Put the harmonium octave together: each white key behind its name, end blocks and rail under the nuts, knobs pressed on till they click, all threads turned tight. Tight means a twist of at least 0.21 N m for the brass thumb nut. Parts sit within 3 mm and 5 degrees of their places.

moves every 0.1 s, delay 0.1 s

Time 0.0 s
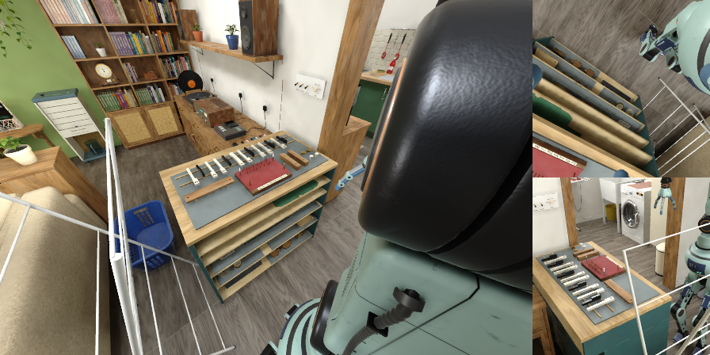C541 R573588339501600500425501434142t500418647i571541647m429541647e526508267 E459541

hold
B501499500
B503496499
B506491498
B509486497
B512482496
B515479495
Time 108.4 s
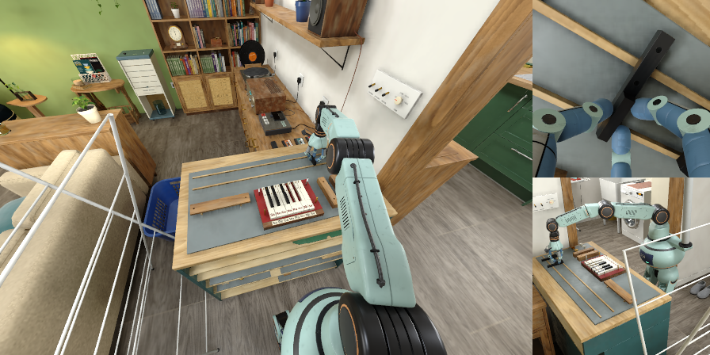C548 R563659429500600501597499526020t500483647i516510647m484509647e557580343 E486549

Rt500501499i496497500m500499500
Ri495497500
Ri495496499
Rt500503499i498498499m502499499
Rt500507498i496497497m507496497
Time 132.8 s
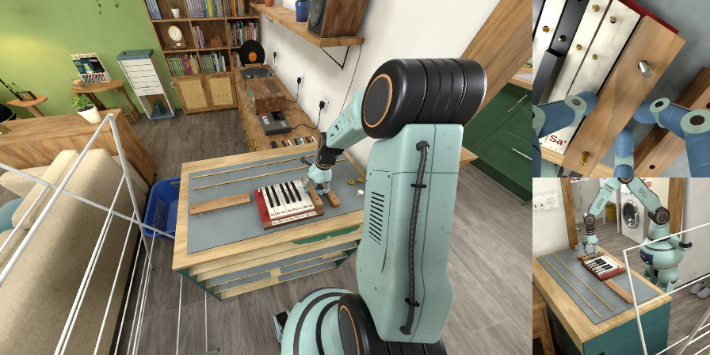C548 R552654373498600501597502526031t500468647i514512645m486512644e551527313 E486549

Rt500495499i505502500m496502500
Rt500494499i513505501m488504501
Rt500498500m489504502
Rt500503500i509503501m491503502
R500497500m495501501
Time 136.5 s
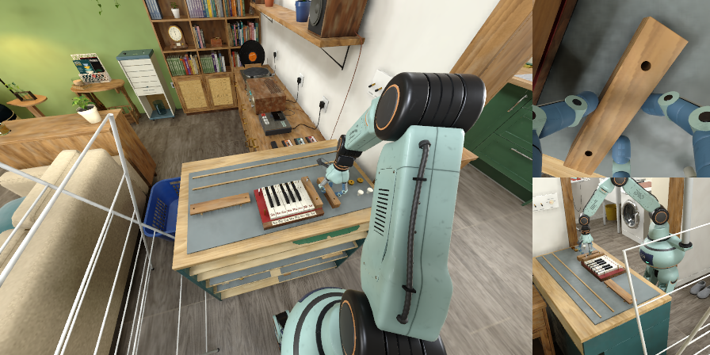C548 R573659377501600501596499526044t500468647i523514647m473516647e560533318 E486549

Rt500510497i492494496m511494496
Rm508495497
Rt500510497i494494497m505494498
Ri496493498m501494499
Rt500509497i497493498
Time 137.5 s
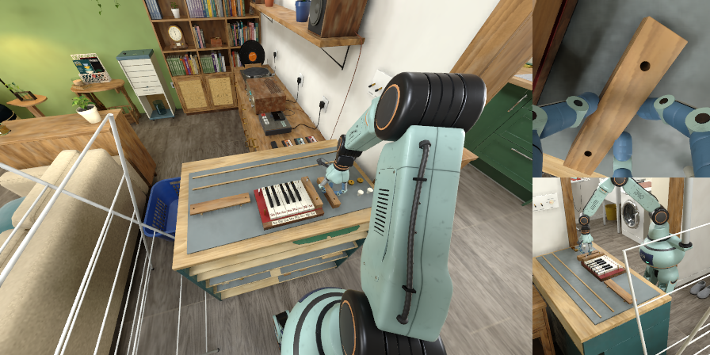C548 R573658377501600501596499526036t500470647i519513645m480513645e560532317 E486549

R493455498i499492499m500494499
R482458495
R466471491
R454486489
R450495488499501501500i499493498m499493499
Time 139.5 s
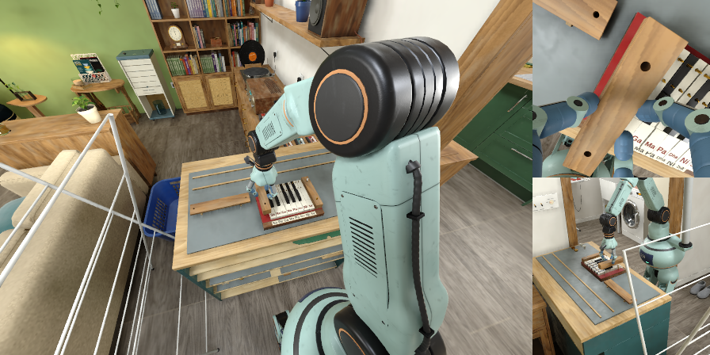C548 R497639357500600501597500526034t500470647i517513644m482513644e528520298 E486549

R500500500
R499501501499500501500
R499501501499500502500
R499502501
R500503500500500501500
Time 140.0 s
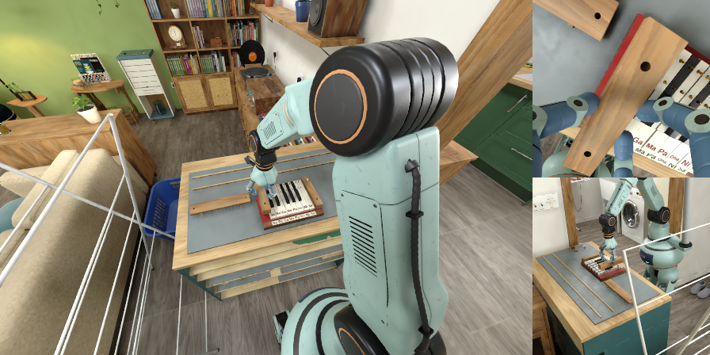C548 R497640358497600500597502526034t500470647i517513644m482513644e528520299 E486549

R500505500
R500505500
R500504500
hold
hold
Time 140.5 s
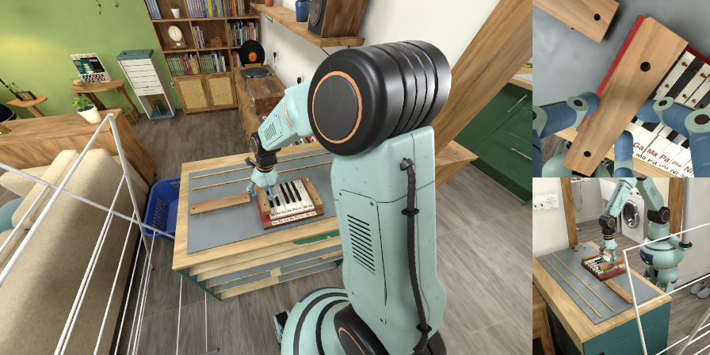C548 R497642358497600500597503526034t500470647i517513644m482513644e528521300 E486549

hold
R500506500
R500512500
R500515500
R500514500
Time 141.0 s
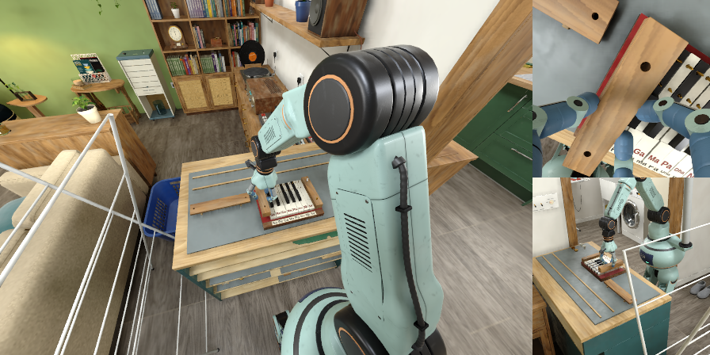C548 R497646358497600500597503526034t500470647i517513644m482513644e527522301 E486549

R500514500
R500512500
R500510500
R500507500
R500503500
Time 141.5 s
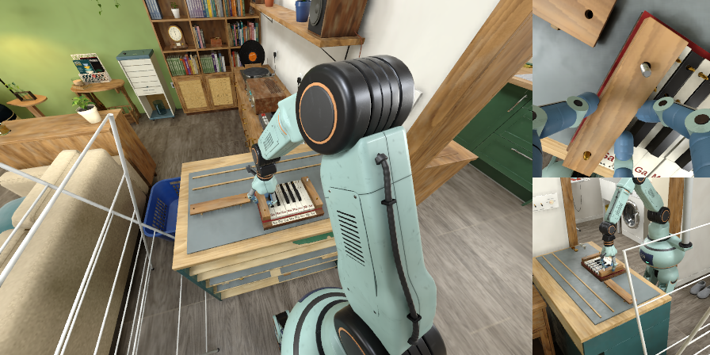C548 R497652358497600500597503526034t500470647i517513644m482513644e526525305 E486549

hold
hold
R500500500t500505499i498497500m501498500
Rt500501500i499500500m501500500
Rt500498500i502501500m498501500
Rt500496500i504502500m496502500
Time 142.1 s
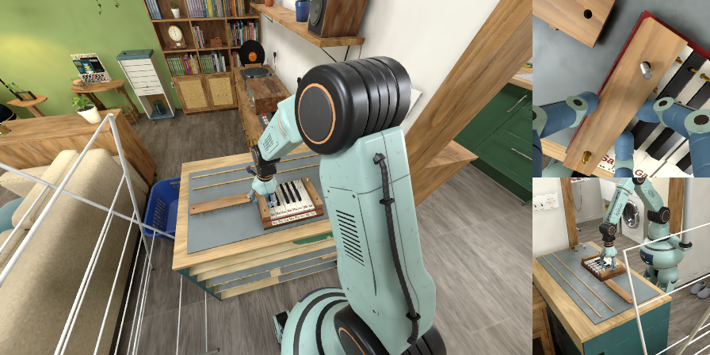C548 R497653358497600500597503526035t500469647i517514645m482514644e525526306 E486549

hold
Ri503501500m497501500
Rt500501500i506502501m495501501
Ri507501501m494501501
R500496500t500501500i507501502m494501502
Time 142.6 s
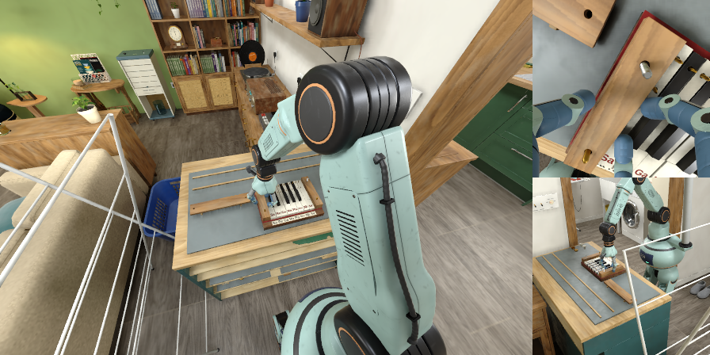C548 R497653358497600500597503526045t500466647i523516645m476516645e525526306 E486549

R500488500
R500483500i503500501
R500482499i502500500
R499487500m499500500
R499494500
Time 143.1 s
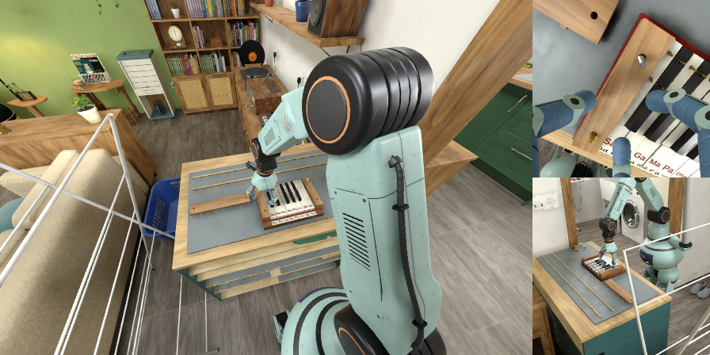C548 R497646358497600500597503526051t500466647i529517647m472517646e527523302 E486549

R500499500
hold
hold
R489492501t500489500i510506500m490506500
R477485503500497500500t500485500i513508500m487508500
R464489504500485500500m488507500
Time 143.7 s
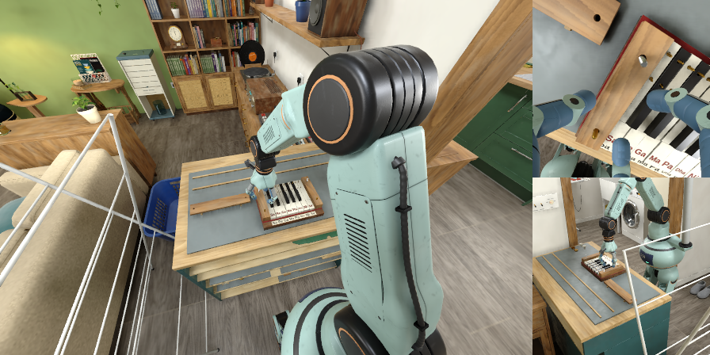C548 R495644358497600500597503526056t500464647i531518647m469518647e527522301 E486549

R455496505500471499500
R455500505500462499500
R460501504500459500500
R465500504500459500500
R466500504501459500500
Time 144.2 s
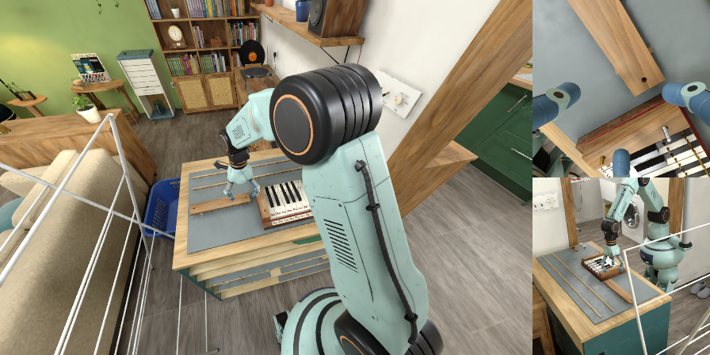C548 R475641360499600499575502566081t500452647i542524647m458525647e516528303 E486549

R465501504501458500500
R465503504501458500500
R466513504501459500500
R469524503501462500500
R479531502501475501500
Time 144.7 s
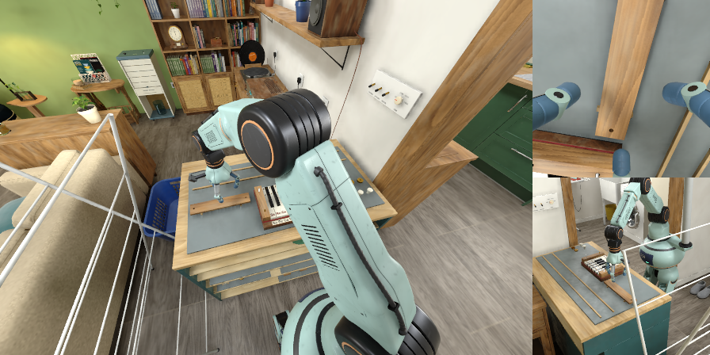C548 R454643362501600500498500600082t500452647i542525647m458525647e505537307 E486549

R491531501501489501500
R499518500
R501506500
R500500500
hold
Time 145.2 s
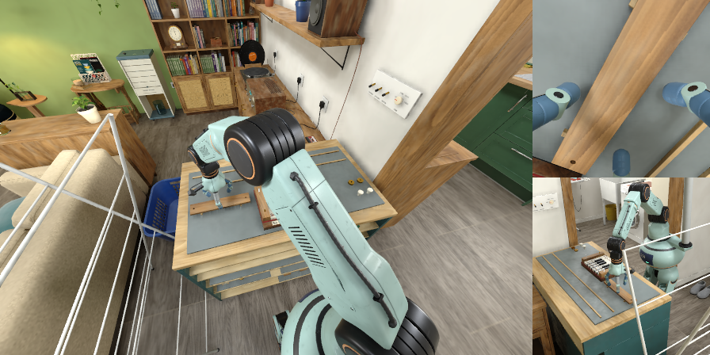C548 R448655363500600501474499597082t500452647i542525647m458525647e499544310 E486549

hold
hold
R499510501
R499519501500499500500
R499519501
R499513501500500500500
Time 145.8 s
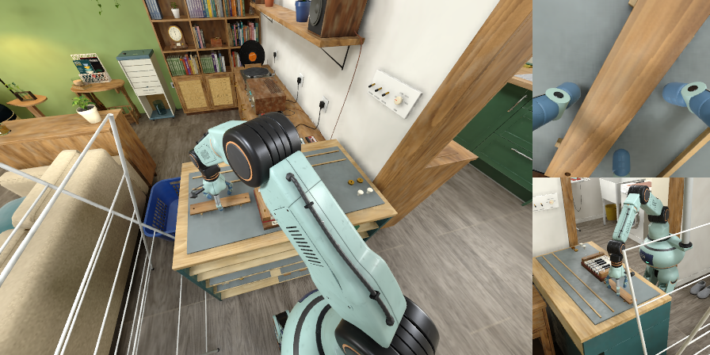C548 R448660363500600501474499597082t500452647i542525647m458525647e498547311 E486549

R500506500
hold
R500500500
hold
Rt500505500i496497500m504497500
hold
Rt500505500i496497500m504497500
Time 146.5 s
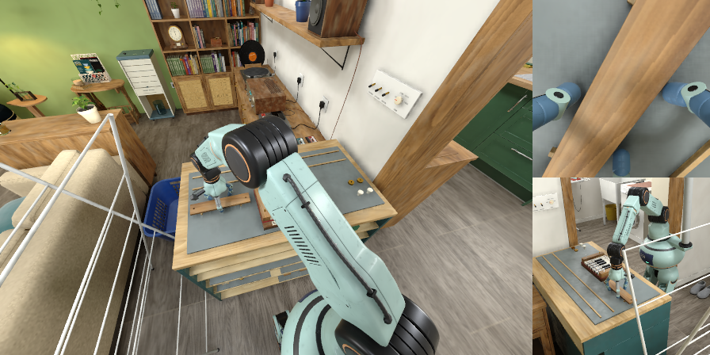C548 R448662363500600501474499597080t500452647i542524647m458524647e497549312 E486549

Rt500505500i496498500m504498500
Rt500506500i495498500m504498500
Rt500501500i495498500m504498500
Ri501500500m504497500
Ri502500500m504497500
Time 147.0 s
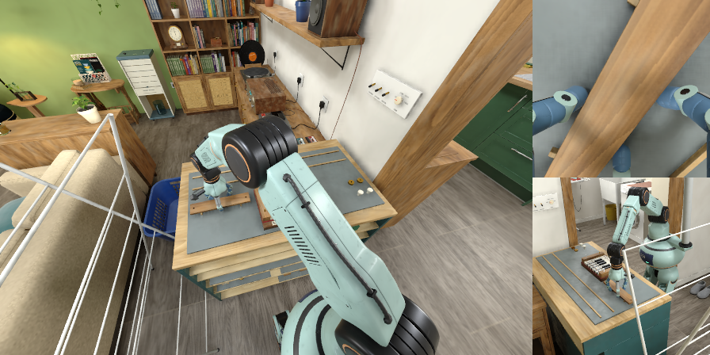C548 R448662363500600501474499597069t500458647i536522647m463522647e497549312 E486549

Rt500502499i499498500m500499500
Rt500507499i494496499m504497499
Rt500510498i489493498m508495498
Rt500510498m509494498
Rt500511498i493493498m508493498
Rm505493498
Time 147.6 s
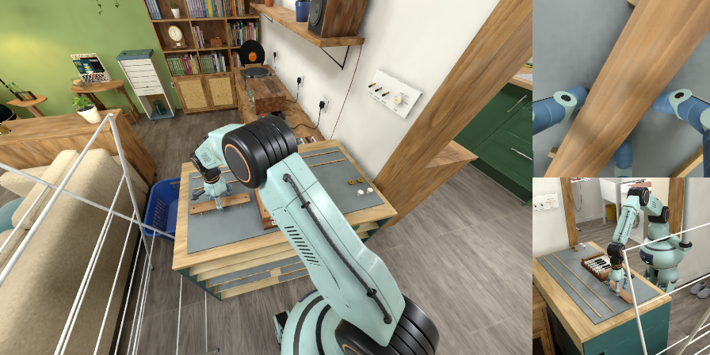C548 R448662363500600501474499597060t500459647i530520646m470520646e497549312 E486549

Rt500510498i497493498m503492498
Ri497492499
Ri494494498m505494498
R500497500
R500484500
R501470500
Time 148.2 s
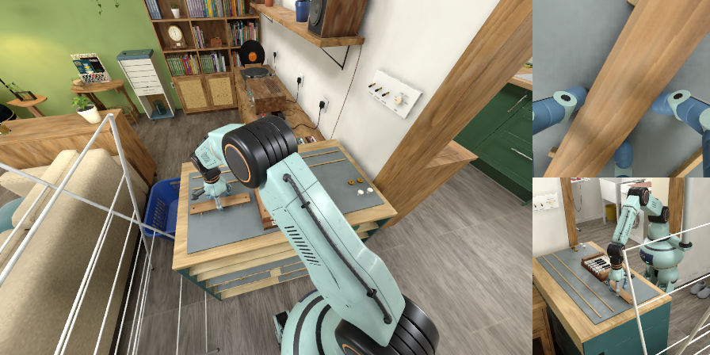C548 R448662363500600501474499597058t500458647i528520646m471520645e498549311 E486549

R508459503
R518456507i497493499m504494499
R533469513
R545486518
R550496520499500499500
